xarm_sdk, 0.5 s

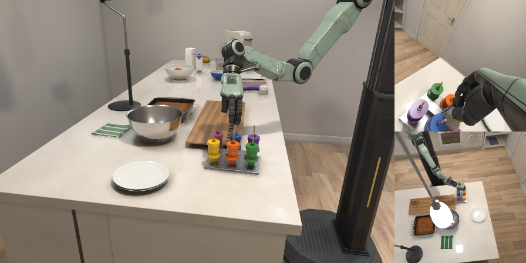R 548 450 192, -1 0 -100, -4 100 0, 24, tips 19 34 149, 31 78 150, 8 77 149, -13 49 73. Base. Camera 495 1556 588, 16 -91 -38, -98 -18 0
arm.set_servo_cartesian([547.9, 449.9, 191.6, -179.9, -0.3, -177.8])
arm.set_gripper_position(179)
arm.move_thumb(18.8, 34.0, 148.7)
arm.move_index(31.0, 78.2, 149.9)
arm.move_middle(7.7, 76.6, 148.9)
arm.move_ring(-13.2, 48.7, 73.2)
base.move(0.0, 0.0, 0.0)

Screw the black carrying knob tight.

arm.set_servo_cartesian([547.1, 451.0, 192.3, -180.3, 0.1, -221.7])
arm.set_gripper_position(69)
arm.move_thumb(21.7, 45.9, 145.8)
arm.move_index(29.9, 73.8, 148.9)
arm.move_middle(7.7, 74.4, 148.3)
arm.move_ring(-13.3, 50.3, 68.2)
